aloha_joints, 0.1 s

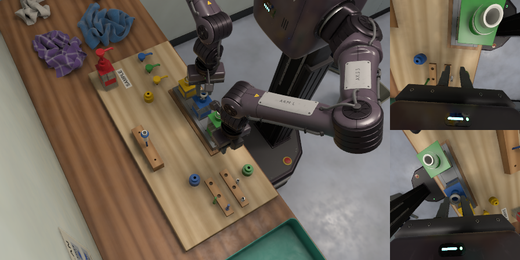R joints 109 10 -111 110 -68 11 121, 377 8 195, 0 0 -100, 93 -38 0, 27. L joints 108 46 -126 118 -64 1 69, 401 201 139, -1 0 -100, -100 0 1, 23. Torso joints 794. Base. Camera 770 558 1168, -26 -40 -88, -86 50 3
[1.882, 0.802, -2.205, 2.061, -1.115, 0.009, 1.196, 0.21, 1.897, 0.181, -1.940, 1.919, -1.179, 0.194, 2.107, 0.25, 0.794, 0.000, 0.000, 0.000]

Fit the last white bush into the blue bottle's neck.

[1.761, 0.862, -2.176, 2.008, -1.103, -0.077, 1.096, 0.21, 1.889, 0.180, -1.945, 1.921, -1.173, 0.183, 2.108, 0.16, 0.791, 0.000, 0.000, 0.000]
